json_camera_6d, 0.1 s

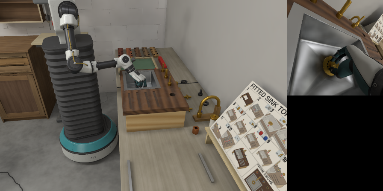R -22 -49 1394, 2 86 51, 92 18 -34, 16, tips 16 30 124, 24 61 125, 7 60 125, -10 43 56, -22 42 51. Base. Camera 786, 1 -84 -54
{"arm": {"position": [-0.022, -0.049, 1.394], "rotation": [0.383, -0.474, 0.793, 0.923, 0.181, -0.339], "gripper": 0.016, "thumb": [0.016, 0.030, 0.124], "index": [0.024, 0.061, 0.125], "middle": [0.007, 0.060, 0.125], "ring": [-0.010, 0.043, 0.056], "little": [-0.022, 0.042, 0.051]}, "base": [0.000, 0.000, 0.000]}

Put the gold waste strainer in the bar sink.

{"arm": {"position": [-0.022, -0.045, 1.398], "rotation": [0.383, -0.474, 0.793, 0.923, 0.180, -0.339], "gripper": 0.001, "thumb": [0.017, 0.046, 0.119], "index": [0.022, 0.054, 0.123], "middle": [0.006, 0.050, 0.121], "ring": [-0.011, 0.043, 0.056], "little": [-0.021, 0.041, 0.051]}, "base": [0.000, 0.000, 0.000]}
